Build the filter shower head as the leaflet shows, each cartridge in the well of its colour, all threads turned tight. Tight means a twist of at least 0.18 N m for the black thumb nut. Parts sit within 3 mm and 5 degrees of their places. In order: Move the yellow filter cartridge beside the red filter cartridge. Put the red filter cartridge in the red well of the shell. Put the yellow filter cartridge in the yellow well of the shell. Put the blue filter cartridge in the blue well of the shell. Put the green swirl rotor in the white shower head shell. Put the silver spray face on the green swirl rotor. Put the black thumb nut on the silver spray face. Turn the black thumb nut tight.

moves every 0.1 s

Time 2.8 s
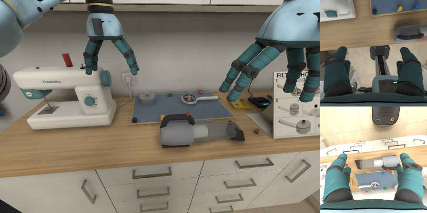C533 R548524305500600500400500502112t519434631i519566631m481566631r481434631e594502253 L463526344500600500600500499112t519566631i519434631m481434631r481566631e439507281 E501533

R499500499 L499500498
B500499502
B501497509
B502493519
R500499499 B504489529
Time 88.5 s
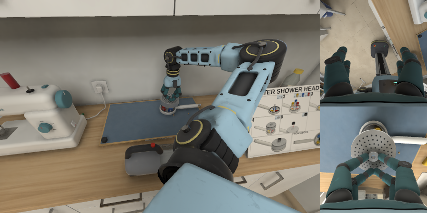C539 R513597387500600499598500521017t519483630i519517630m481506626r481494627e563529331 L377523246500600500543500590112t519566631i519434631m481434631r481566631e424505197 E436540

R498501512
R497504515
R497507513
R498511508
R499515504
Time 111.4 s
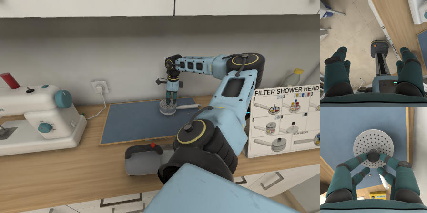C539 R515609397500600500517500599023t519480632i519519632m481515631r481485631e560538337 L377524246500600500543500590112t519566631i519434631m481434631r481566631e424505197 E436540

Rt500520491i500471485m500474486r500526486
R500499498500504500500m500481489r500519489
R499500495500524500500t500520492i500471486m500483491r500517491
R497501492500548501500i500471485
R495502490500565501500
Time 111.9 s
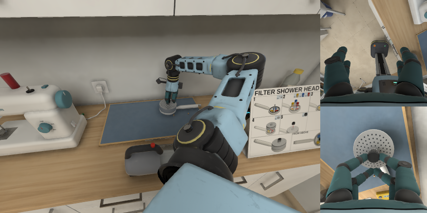C539 R514609396500600500540500592020t518482631i519518631m481505627r481495627e560538337 L377524246500600500543500590112t519566631i519434631m481434631r481566631e424505197 E436540

R493503490500571500500e499498500
R491503492500573500500
R490503494500573500500
R489502497499573500500
R489502499499573500500
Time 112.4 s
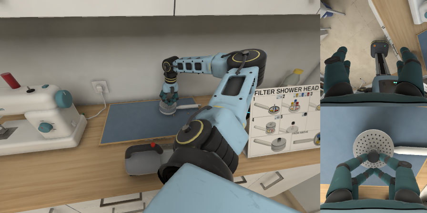C539 R510609394500600501600500509020t518482631i519518631m481505627r481495627e559536337 L377523246500600500543500590112t519566631i519434631m481434631r481566631e424505198 E436540

R489502502499574500500
R490502504500574500500e492507508
R491502506500573500500
R493502508500573501500
R496502510500573501500
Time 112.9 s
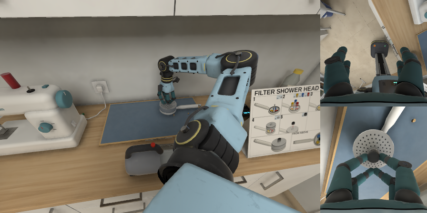C539 R506609396500600501554500416020t518482631i519518631m481505627r481495627e556537340 L377524246500600500543500590112t519566631i519434631m481434631r481566631e424505198 E436540

R498502511500573501500
R501502511500573500500
R503503511500573500500
R506503510500574500500
R508502509500574501500
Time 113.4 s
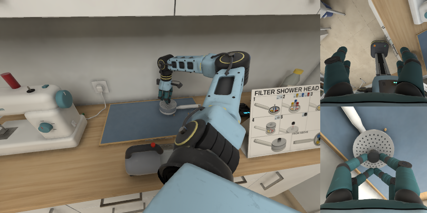C539 R506609401501600500450501414020t518482631i519518631m481505627r481495627e553539342 L377524246500600500543500590112t519566631i519434631m481434631r481566631e425505198 E436540

R510502507500574501500e499502501
R511502505500573500500
R512502502500573500500
R513502499500573500500
R513502497500573500500
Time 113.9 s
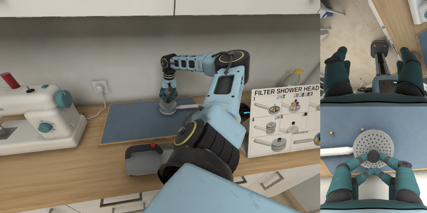C539 R510609403500600500400500494020t518482630i519518631m481505627r481495627e553537342 L377523246500600500543500590112t519566631i519434631m481434631r481566631e424505198 E436540

R511502495500569500500t500515495i500477490m500487493r500513493
R508502495500549500500t500505499i500492498m500496498r500504498
Rt500499500i500501500m500501500r500499500
R502503498500508500500t500497500i500503500m500503500r500497500
Rt500495500i500505500m500505500r500495500
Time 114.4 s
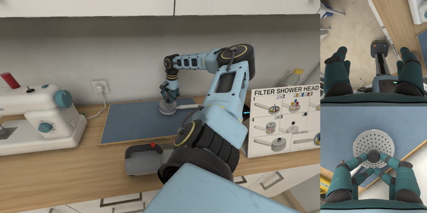C539 R513609402500600500424500564023t518481631i519520631m481507628r481493628e554534340 L377523246500600500543500590112t519566631i519434631m481434631r481566631e424505198 E436540

Rt500492500i500507500m500514502r500487502
Ri500505500m500515503r500486503
R501498498t500498500i500502500m500513503r500487503
R500498498500496500500
R497498500500477500500i500499500m500504501r500495501
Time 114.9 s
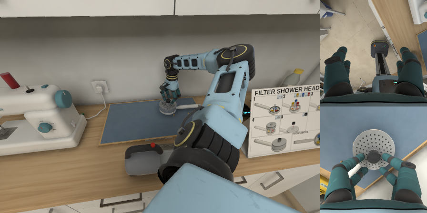C539 R513610402500600500424500565036t518473631i519526631m481522631r481479630e554534340 L377523246500600500543500590112t519566631i519434631m481434631r481566631e424505197 E436540

R494498502500454500500
R491497503501437500500m500502500e498514506
R490497501501432500500
R489497498501431500500
R490497496501430500500
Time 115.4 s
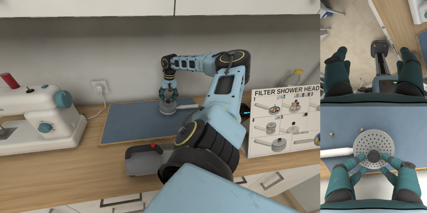C539 R510609403500600500401500487034t518475631i519525631m481525631r481476631e553538341 L377524246500600500543500590112t519566631i519434631m481434631r481566631e424505197 E436540

R490497494500430500500
R491498492500430500500
R493499490500430500500
R495499489500430500500
R498499488500430500500
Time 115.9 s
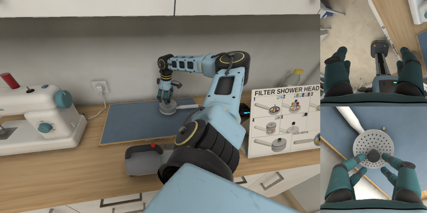C539 R506609400500600500462500407034t518475631i519525631m481525631r481475631e553538342 L377524246500600500543500590112t519566631i519434631m481434631r481566631e424505197 E436540

R500499487500430500500e506500496
R502499487500430501500
R504499488500430501500
R506499489501431500500
R508499491501431500500
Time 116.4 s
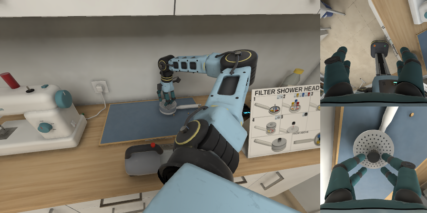C539 R506609395500600500561500421034t518475631i519525631m481525631r481475631e556537339 L377523246500600500543500590112t519566631i519434631m481434631r481566631e424505197 E436540

R510499492500430500500
R511499494500430500500
R511499496500430500500
R512499499500430500500e506504497
R511499501500430500500
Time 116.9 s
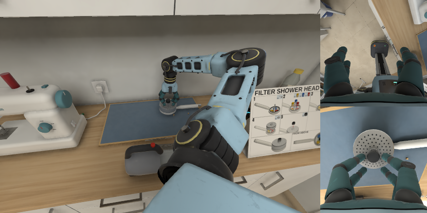C539 R511609393500600500599500513034t518475631i519525631m481525631r481475631e559535337 L377523246500600500543500590112t519566631i519434631m481434631r481566631e424505198 E436540

R510499503500434500500
R507499502500453500500
hold
hold
hold
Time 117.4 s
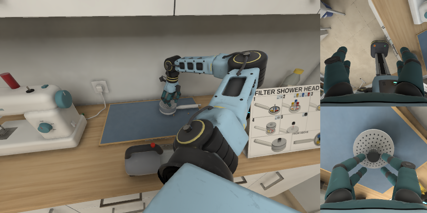C539 R513609395500600500573500569034t518475631i519525631m481525631r481475631e560537336 L377523246500600500543500590112t519566631i519434631m481434631r481566631e424505197 E436540

hold
Rt500511500i500489500m500489500r500511500
Rt500504499i500493498m500493498r500507498
Rt500503500i500496500m500496500r500504500
Rm500495500r500505500
Rt500499500m500497501r500503501
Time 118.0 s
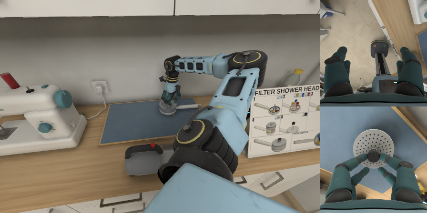C539 R513609395500600500573500568025t518479631i519521631m481519630r481482630e560537336 L377523246500600500543500590112t519566631i519434631m481434631r481566631e424505197 E436540

Rm500496500r500504500
Rt500505499i500492498m500494498r500506498
Rt500512496i500481493m500484493r500516493
Rt500519493i500471487m500476487r500524487
Ri500472486m500479488r500521488
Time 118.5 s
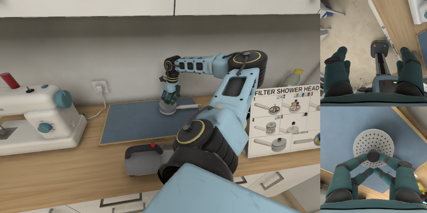C539 R513609395500600500573500568022t518481630i519519631m481508628r481493628e560537336 L377523246500600500543500590112t519566631i519434631m481434631r481566631e424505197 E436540

R499499498501513500500t500519493i500471486m500483491r500517491
R495500496501536500500t500513496i500479491m500491496r500509496
R492501495500557500500t500508498i500487496m500498500r500502500
R490502496500568500500t500509498i500485495m500497499r500503499
R490503498500572500500t500511496i500482493m500493497r500507497e494504506
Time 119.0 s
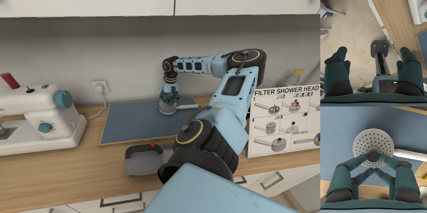C539 R511609394500600500598500521021t518481630i519518631m481507628r481494628e559536337 L377523246500600500543500590112t519566631i519434631m481434631r481566631e424505198 E436540

R489503501500573500500t500514495i500479491m500490495r500510495
R490502503500573500500t501516494i500477489m500488493r500512493
R492502506500573500500t501517494i500474488m500485492r500515492
R493502507500572500500t501519492i500472486m500483490r500517490
R495502509500573500500
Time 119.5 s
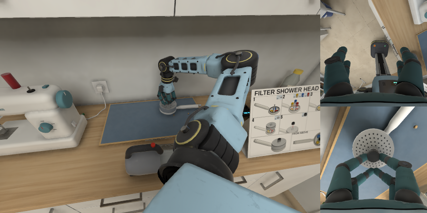C539 R506610396501600501564500423020t519481630i519518631m481506627r481495627e556537340 L377524246500600500543500590112t519566631i519434631m481434631r481566631e425505198 E436540

R497502510499573501500
R500502510499573501500t500518493
R503502510500572500500e494507505
R505502510500572500500e495508505
R507502509500573500500
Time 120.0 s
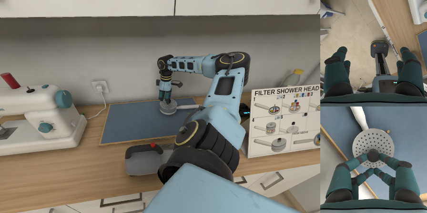C539 R506610400500600500473500404020t519482630i519518631m481506627r481495627e553539342 L377524246500600500543500590112t519566631i519434631m481434631r481566631e425505197 E436540

R509502507500573500500
R510502505500573500500
R511502503500573500500
R512502501500573500500
R512502498500573500500
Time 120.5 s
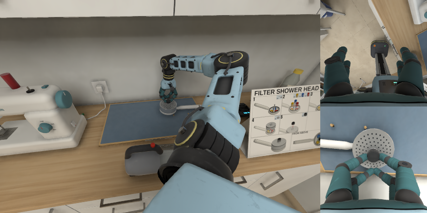C539 R510610403500600499400500490020t519482630i519518631m481506627r481495627e553538342 L377524246500600500543500590112t519566631i519434631m481434631r481566631e424505197 E436540

R511502497500563500500
R507502496500545500500e503496497
R504502497500529500500
R503502497501521500500
R502502497501518500500
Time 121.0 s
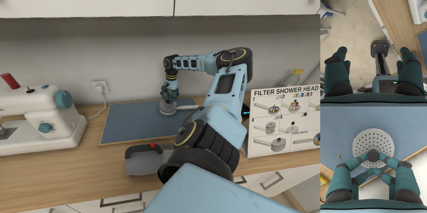C539 R513610403500600499416500555020t519482630i519517630m481506627r481495627e554536341 L377524246500600500543500590112t519566631i519434631m481434631r481566631e424505198 E436540

R502502497500517500500
R504502497500517500500e493484498
R504502497500518500500e479466498
R504502496500521499500e460450497
R503502494500528499500e440444497
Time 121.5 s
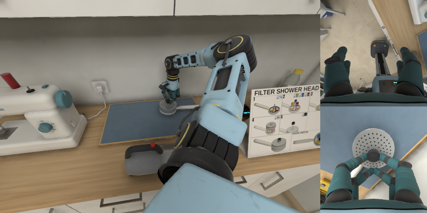C539 R514610402499600499432500573019t519482630i519518631m481506627r481495627e549526340 L377524246500600500543500590112t519566631i519434631m481434631r481566631e424505198 E436540

R503502493500535499500e426450496
R503502493500538500500t500515494i500476489m500486492r500514492e423463495
R502502495501529500500t500507498i500489496m500494497r500506497e441480497
R501502498501516500500t500499500i500501500m500501500r500499500
R501502499501506499500t500497500i500503500m500503500r500497500
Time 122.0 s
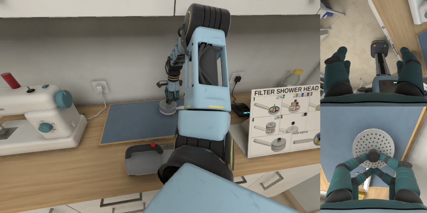C539 R515610400499600500473500596022t518481630i519519631m481506627r481494628e524511338 L377524246500600500543500590112t519566631i519434631m481434631r481566631e425505198 E436540

Rt500496500i500505500m500504500r500496500
Rt500493500i500506500m500512502r500487502
Rt500493501m500514503r500485503
Ri500502500m500513503r500486503
R500498498500498500500t500501501i500501500m500509502
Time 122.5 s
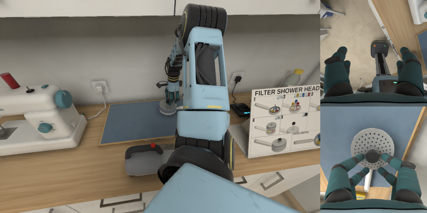C539 R515611399500600500474500597036t518472631i519525631m481519630r481480630e522511337 L377524246500600500543500590112t519566631i519434631m481434631r481566631e424505197 E436540

R499498501500480500500r500495501
R497498505500456500500
R495497508500437501500
R493497508500429501500m500501500
R491497506500427500500
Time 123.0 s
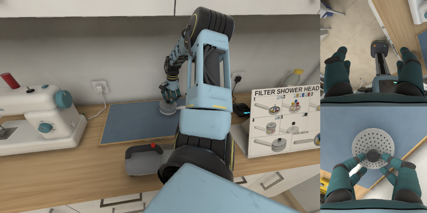C539 R513610402500600499423500564034t518475631i519525631m481524631r481476631e528513339 L377524246500600500543500590112t519566631i519434631m481434631r481566631e424505197 E436540

R489497503501427500500
R488497500501427500500
R488498498501427501500
R490499495500426500500
R491499493500426500500
